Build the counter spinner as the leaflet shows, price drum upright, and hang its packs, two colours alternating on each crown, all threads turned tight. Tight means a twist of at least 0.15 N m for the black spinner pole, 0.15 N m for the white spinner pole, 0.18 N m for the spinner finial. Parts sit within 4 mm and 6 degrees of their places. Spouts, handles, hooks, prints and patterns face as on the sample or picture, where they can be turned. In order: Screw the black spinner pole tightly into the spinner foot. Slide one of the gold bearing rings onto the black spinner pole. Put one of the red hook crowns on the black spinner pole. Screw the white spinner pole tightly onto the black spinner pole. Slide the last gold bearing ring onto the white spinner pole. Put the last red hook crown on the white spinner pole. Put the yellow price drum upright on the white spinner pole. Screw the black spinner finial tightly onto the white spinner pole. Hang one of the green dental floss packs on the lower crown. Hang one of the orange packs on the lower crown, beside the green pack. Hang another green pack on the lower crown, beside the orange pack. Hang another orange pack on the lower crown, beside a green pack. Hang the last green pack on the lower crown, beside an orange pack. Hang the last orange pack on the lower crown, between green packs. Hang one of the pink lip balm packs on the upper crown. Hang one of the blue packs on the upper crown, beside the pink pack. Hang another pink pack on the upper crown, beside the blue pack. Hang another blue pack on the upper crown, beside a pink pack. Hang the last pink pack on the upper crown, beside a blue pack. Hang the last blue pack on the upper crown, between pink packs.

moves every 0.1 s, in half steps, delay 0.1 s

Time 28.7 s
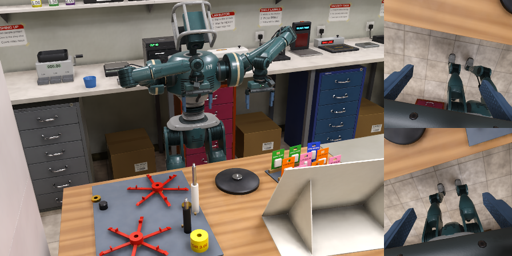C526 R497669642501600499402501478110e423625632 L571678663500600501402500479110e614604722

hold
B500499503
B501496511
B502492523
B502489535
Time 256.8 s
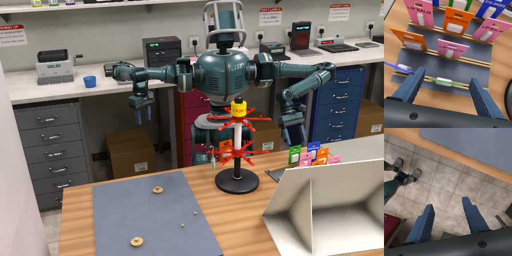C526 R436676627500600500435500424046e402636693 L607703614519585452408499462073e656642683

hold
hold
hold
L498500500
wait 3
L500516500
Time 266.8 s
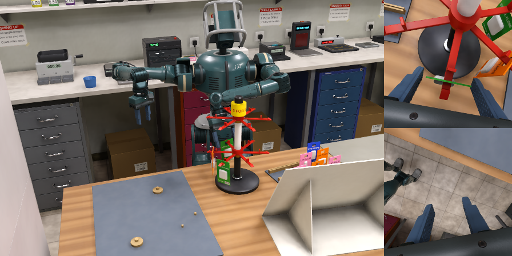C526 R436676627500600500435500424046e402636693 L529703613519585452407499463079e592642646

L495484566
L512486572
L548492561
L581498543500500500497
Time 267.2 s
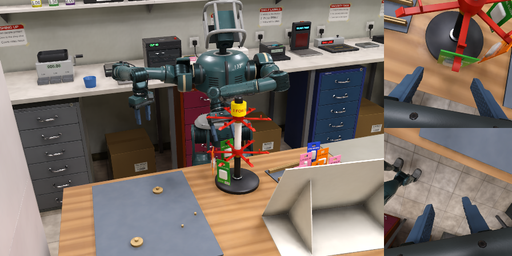C526 R436676627500600500435500424046e402636693 L528700625519585451407499463079e591640646

L603502516500498500497
L612502493
L612502481
L610502481
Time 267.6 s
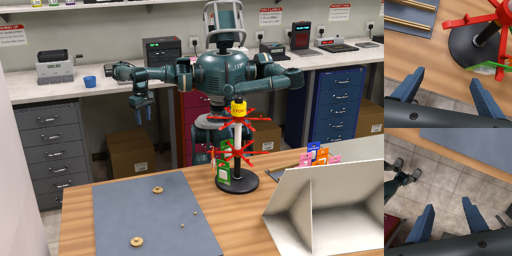C526 R436676627500600500435500424046e402636693 L545700630519585451407499463076e611638649

L610502479
L608500476
L608500474502498498500
L607502470
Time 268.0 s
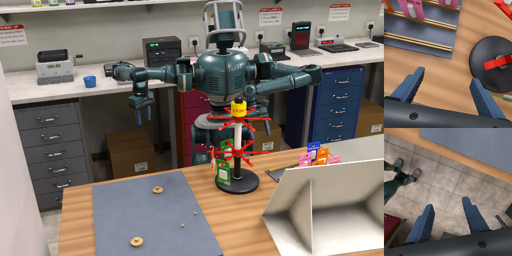C526 R436676627500600500435500424046e402636693 L571700625518585451407499463076e634638660

L605502468
L605500468500500500497
L605500468500500500497
L606500466
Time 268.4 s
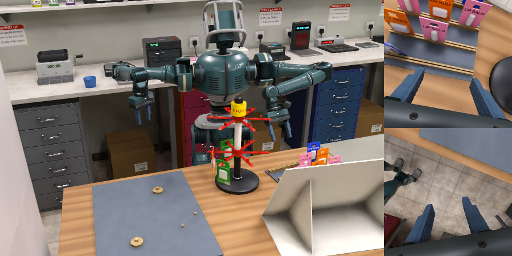C526 R436676627500600500435500424046e402636693 L594700618519586452407499462074e651639675

L606502466
L605502468500498498500
L605502468e522500545
L599502469
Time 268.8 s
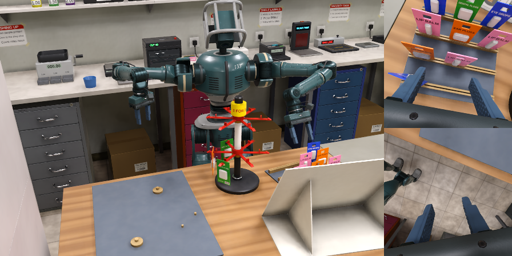C526 R436676627500600500435500424046e402636693 L617701611519585452408499462073e660642689

L580506475
L555514483
L527512492
hold
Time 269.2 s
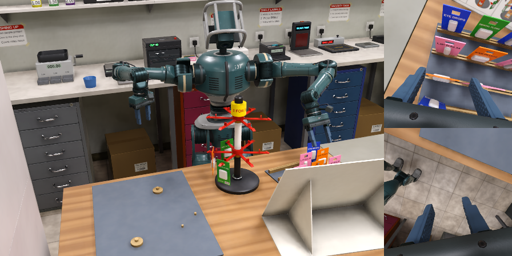C526 R436675627500600500435500424046e402636692 L634702605520585452408500461073e662642695

L500500500
hold
L500502500
L498516498
L498532498
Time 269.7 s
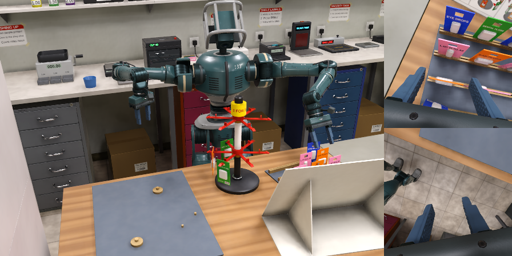C526 R436676627500600500435500424046e402636692 L635703605520585452408500461073e662643695

L500542498
L500542500
L500534500
L500524500
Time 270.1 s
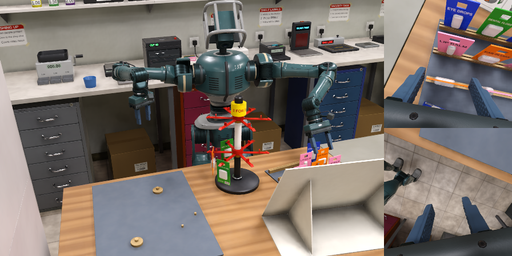C526 R436676627500600500435500424046e402636692 L635711605520585452408500461073e662645693

L500514502
L500504500
hold
L500500500500500500497
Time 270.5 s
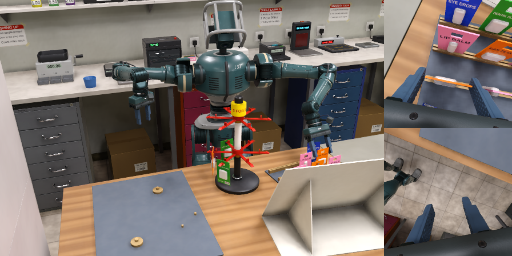C526 R436676627500600500435500424046e402636692 L635714605520585452408500461073e662646693

L500500500500500500496
hold
L500500500500500500497
hold
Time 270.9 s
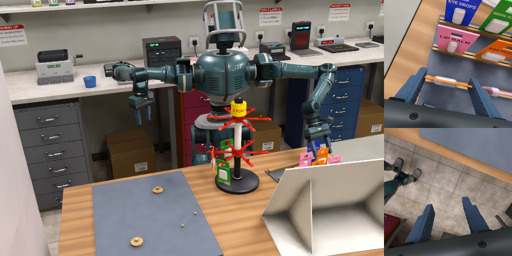C526 R436676627500600500435500424046e402636692 L635714605520585452408500461066e662646693

L500500500500500500497
hold
L500500500500500500497
hold
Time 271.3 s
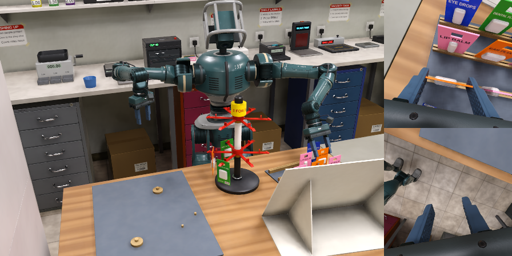C526 R436676627500600500435500424046e402636692 L635714605520585452408500461062e662646693

hold
L500500500500500500496
L500500500500500500509
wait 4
L500474500
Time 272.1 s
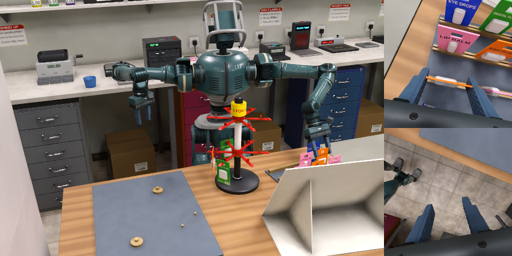C526 R436676627500600500435500424046e402636692 L635714605520585452408500461062e662646693

L500450500
L496434501500502500500
L490428503500504500500
L479416503500508500500
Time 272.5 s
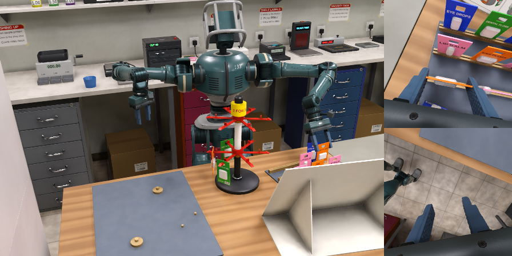C526 R436676627500600500435500424046e402636692 L635706605520585451408500462062e662644694

L465410505500514500500e498470502
L446436509500522500500e498476500
L432470511500530500500e497486495
L423502514502534500500e495494491
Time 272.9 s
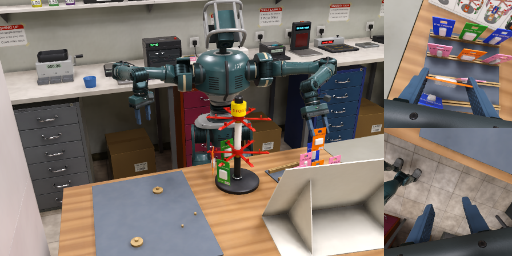C526 R436675627500600500435500424046e402635692 L628689606514585449404500472062e662639695

L417514515502536500500
L413522514500536500500
L411524516500536500500
L413524516500536500500
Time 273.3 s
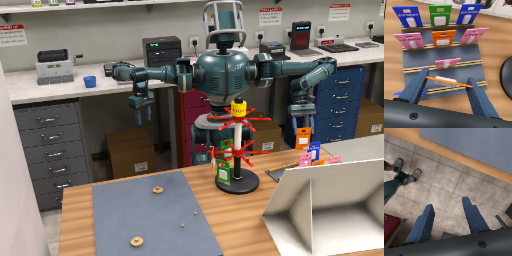C526 R436675627500600500435500424046e402636692 L610691609501585448400500498062e661638692

L415522517500538502500
L415522517500538502500
L415522517500536500500
L415522517500536500500e473496458
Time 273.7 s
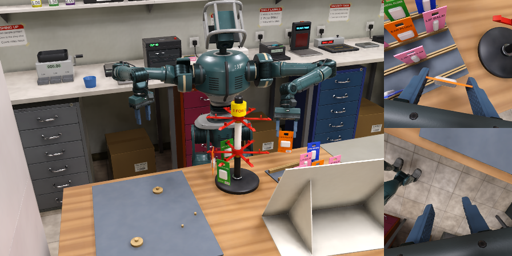C526 R436675627500600500435500424046e402636692 L592696613486585449403499525062e658640686

L413522518502536500500
L417522519500536500500
L421522517500534500500
L435516515500528500500
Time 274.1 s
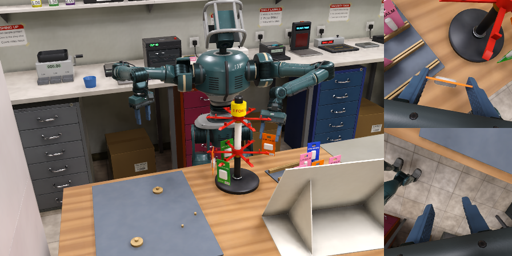C526 R436676627500600500435500424046e402636693 L573700617474585455413500550062e652639677

L452510510500520500500
L475506505500512500500
hold
hold
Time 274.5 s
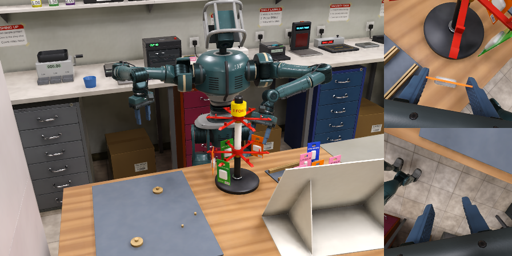C526 R436676627500600500435500424046e402636693 L563703620467585459422500563062e648641672

L502500500
L498498498
L490490485
L480482471500502500500
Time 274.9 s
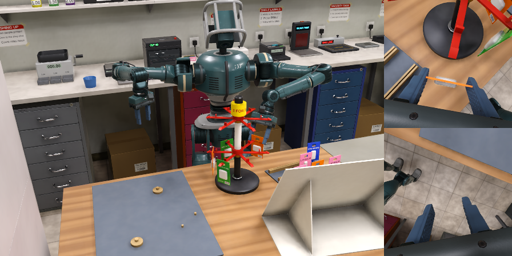C526 R436676627500600500435500424046e402636693 L563703619467585460422500563062e648641672

L476486466
L474492468
L475498472
L477502475
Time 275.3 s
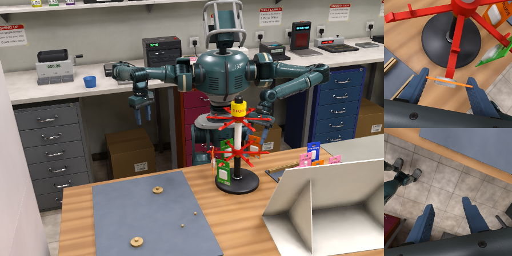C526 R436676626500600500435500424046e402636693 L558700613467585460423500564062e643639667

L482508481500496500500
L485514490500492500500
L486512500500488500500
L485506504498484500500e484494488
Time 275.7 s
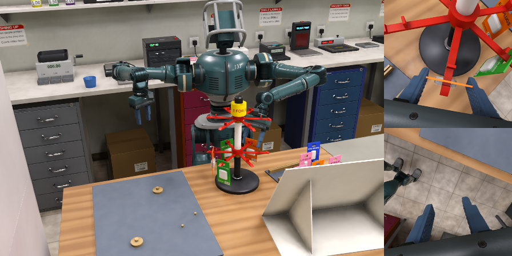C526 R436676626500600500435500424046e402636693 L554702609468586459421500562062e638640662

L481502509498476502500
L476502511500470502500
L474500513500466500500
L470500512500464500500
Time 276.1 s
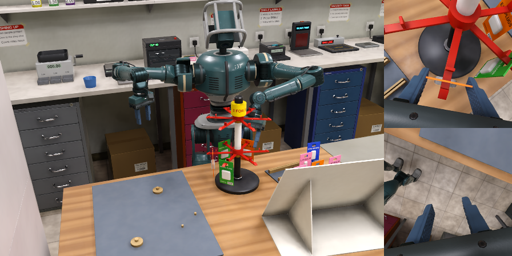C526 R436676627500600500435500424046e402636693 L550703611475585454412499547062e633640659

L468500510500462500500
L469502508500462500500
L467502506498462502500
L467500504498462502500
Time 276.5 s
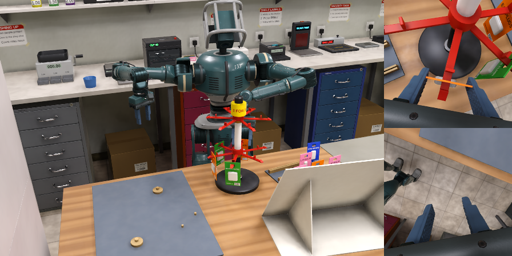C526 R436675627500600500435500424046e402636693 L543703613489585449402500522062e622640653

L467496502500464500500
L468494500500464500500
L466494495500462500500
L467496493500462502500
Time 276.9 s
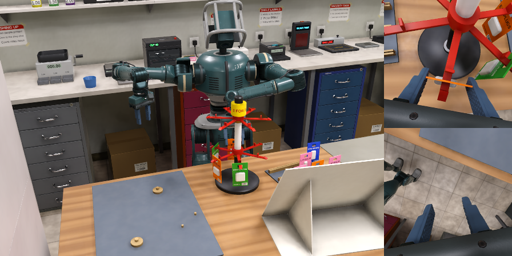C526 R436676627500600500435500424046e402636692 L536703613503585448400500494062e608640648

L469498494500464502500
L471500492500466500500
L477500493500472500500
L483500494498480500500
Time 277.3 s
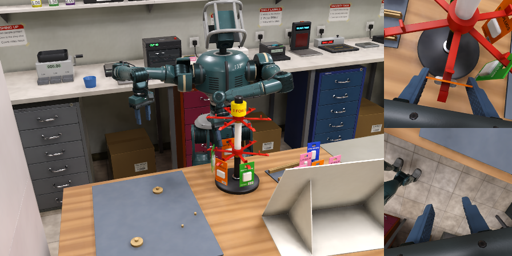C526 R436675627500600500435500424046e402636692 L530702612517586451406500467062e594641646

hold
L498500500
L500500500500500500500
hold
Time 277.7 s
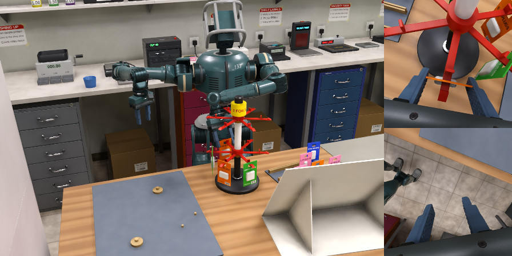C526 R436676627500600500435500424046e402636693 L527702611521585452409500459062e589642646

hold
L504500503500502500500
L505500505500504500517
hold
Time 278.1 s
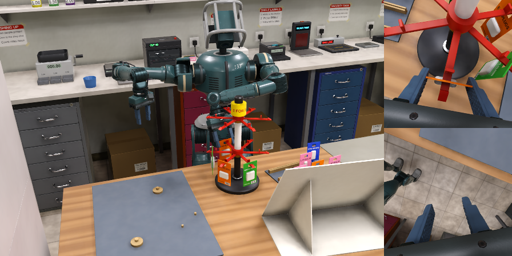C526 R436676627500600500435500424046e402636693 L527702611521585452409500459062e589642646

hold
hold
L499500504
L491494523
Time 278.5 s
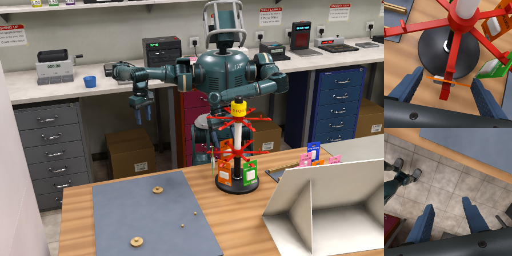C526 R436676627500600500435500424046e402636693 L528702612521585452408500460079e590642646

L484486546
L491484563
L511486568
L548492561
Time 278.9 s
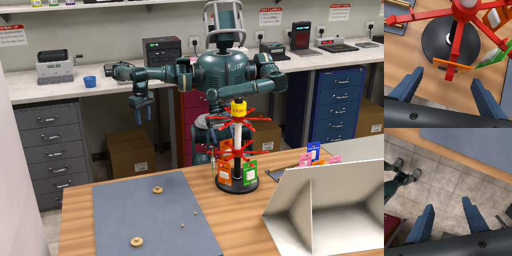C526 R436676627500600500435500424046e402636693 L526700620521585452408500460079e588640646

L580498547
L600502524
L607502502502500500497
L609502489
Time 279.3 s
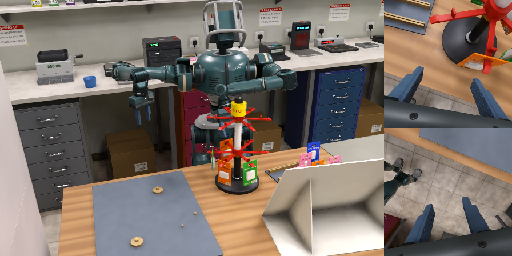C526 R436676627500600500435500424046e402636693 L541699630520585451408499460079e602638647

L607502482
L604502476
L601500467
L592500448
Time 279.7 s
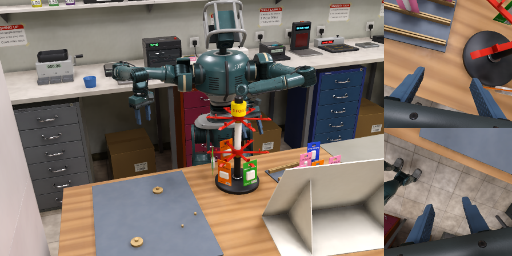C526 R436676627500600500435500424046e402636693 L563699627520585452408499460076e626638655

L580502432
L573500423
L573500421500502500497
L573500421
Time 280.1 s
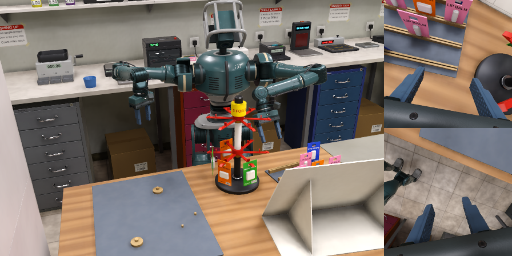C526 R436676627500600500435500424046e402636693 L581700613520585452408499460076e640638664

L573502421
L571502423
L571502423500500498500
L573500421
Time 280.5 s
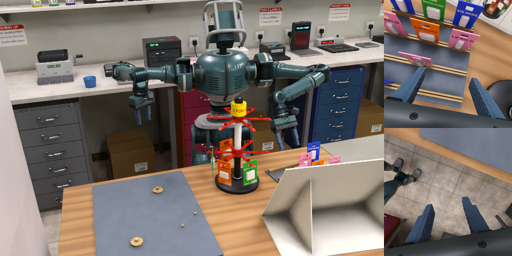C526 R436676627500600500435500424046e402636693 L597700596519585452408499461073e644640668

L571500421
L571500421
L571500421
L569502423
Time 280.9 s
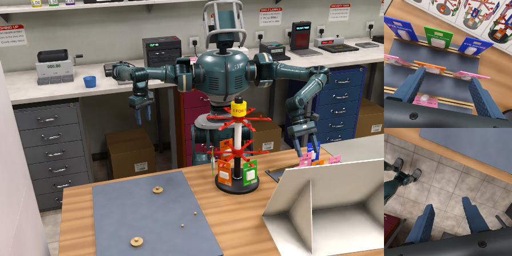C526 R436675627500600500435500424046e402636693 L611700581520585452408500461073e643642667

L565502426
L550510442
L534514460
L515512480
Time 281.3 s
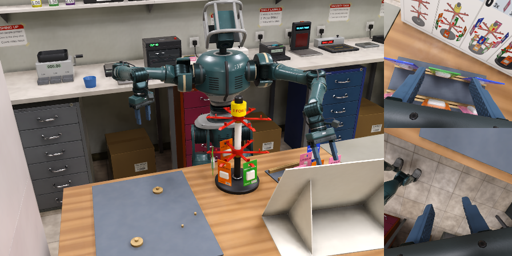C526 R436676626500600500435500424046e402636693 L627701564520585452408500461073e637645661

hold
hold
hold
L498516498
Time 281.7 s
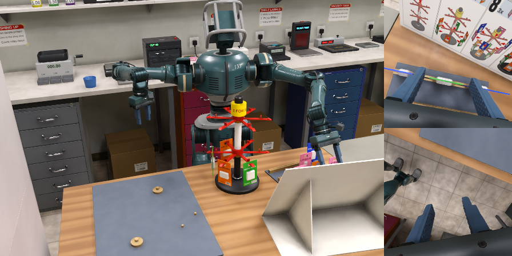C526 R436676627500600500435500424046e402636693 L629703561520585452408500461073e636646660

L498534498
L498546498
L500544498
L500538500
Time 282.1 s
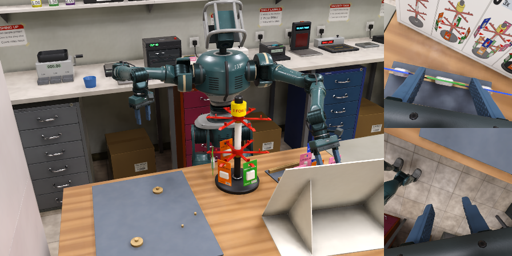C526 R436676626500600500435500424046e402636693 L628709561520585451408500461073e635649659

L500524500
L500512500
L500504500
hold
